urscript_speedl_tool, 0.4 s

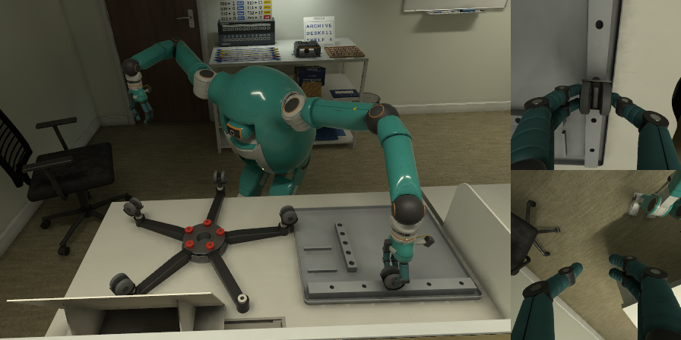R -535 680 1433, -1 100 -1, 88 0 -48, 38, tips 0 -28 146, 12 27 147, -12 27 146. L 362 789 627, 7 100 1, 2 0 -100, 36, tips 0 26 145, 12 -27 147, -12 -27 146. Base. Camera 872, -2 56 83, 100 3 0

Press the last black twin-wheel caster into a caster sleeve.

speedl(in_tool([0.000, 0.000, 0.000, 0.00, 0.00, 0.00]), a=5) # right
rq_move(178) # right
set_thumb([0.000, 0.000, 0.000]) # right
set_index([0.000, 0.000, 0.000]) # right
set_middle([0.000, 0.000, 0.000]) # right
speedl(in_tool([0.000, -0.001, -0.084, 0.00, 0.00, 0.00]), a=5) # left
rq_move(212) # left
set_thumb([0.000, 0.000, 0.000]) # left
set_index([0.000, 0.000, 0.000]) # left
set_middle([0.000, 0.000, 0.000]) # left
set_base([0.000, 0.000, 0.000])
